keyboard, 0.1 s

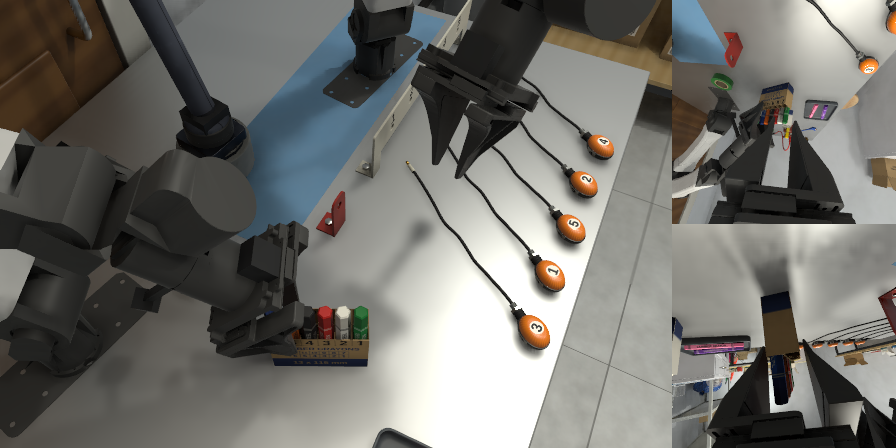R -60 504 231, 70 71 -1, 2 0 100, 47. L 104 396 354, -42 79 -45, 75 3 -66, 24. Camera 571, -2 82 58, 100 2 0

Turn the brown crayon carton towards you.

R> d1 f3
